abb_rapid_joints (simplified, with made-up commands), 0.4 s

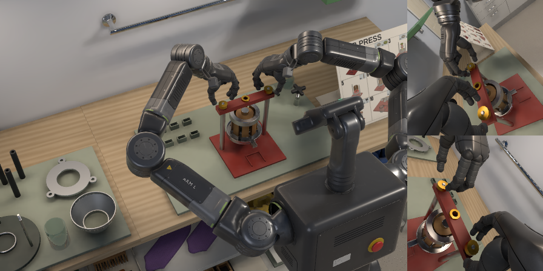R joints 111 37 -76 103 85 -78 33, 517 -77 230, 0 0 -100, 82 57 0, 41, tips 14 20 124, 24 77 125, 6 74 125, -10 40 60, -22 40 54. L joints 120 35 -88 82 126 -75 -35, 518 82 254, 0 0 -100, -11 99 0, 40, tips 15 -19 124, 24 -74 125, 6 -75 125, -10 -40 66, -22 -39 59. Torso joints 188. Base. Camera -570 635 1434, 61 -28 -74, -42 -91 -1
T_ROB_R: MoveAbsJ [111.4,37.5,-75.7,103.0,84.6,-77.7,33.3], v10, fine, tool0;
T_ROB_R: g_MoveTo 40.7;
T_ROB_R: Set_thumb [14.2,19.8,123.8];
T_ROB_R: Set_index [24.4,76.6,125.4];
T_ROB_R: Set_middle [6.4,74.5,124.7];
T_ROB_R: Set_ring [-9.8,40.4,60.2];
T_ROB_R: Set_little [-22.2,40.4,53.9];
T_ROB_L: MoveAbsJ [120.0,35.1,-88.2,81.8,126.3,-75.0,-34.6], v10, fine, tool0;
T_ROB_L: g_MoveTo 40.4;
T_ROB_L: Set_thumb [15.4,-18.9,124.2];
T_ROB_L: Set_index [23.9,-74.1,125.4];
T_ROB_L: Set_middle [6.2,-74.5,125.1];
T_ROB_L: Set_ring [-9.9,-40.1,65.8];
T_ROB_L: Set_little [-21.6,-39.5,59.1];
Set_torso [188.4];
Set_base [0.0,0.0,0.0];

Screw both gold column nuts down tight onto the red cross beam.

T_ROB_R: MoveAbsJ [109.5,37.8,-73.7,100.6,89.3,-76.2,21.6], v30, fine, tool0;
T_ROB_R: g_MoveTo 40.4;
T_ROB_R: Set_thumb [14.8,19.4,124.3];
T_ROB_R: Set_index [23.4,74.5,125.1];
T_ROB_R: Set_middle [5.9,74.9,125.5];
T_ROB_R: Set_ring [-9.7,40.3,65.1];
T_ROB_R: Set_little [-21.6,39.8,58.4];
T_ROB_L: MoveAbsJ [120.0,34.9,-88.3,81.6,126.3,-75.0,-34.5], v10, fine, tool0;
T_ROB_L: Set_thumb [16.1,-19.4,124.4];
T_ROB_L: Set_index [23.9,-74.1,125.1];
T_ROB_L: Set_middle [6.3,-75.1,125.2];
T_ROB_L: Set_ring [-9.9,-40.0,65.9];
T_ROB_L: Set_little [-21.4,-39.5,58.8];
Set_base [0.0,0.3,0.0];
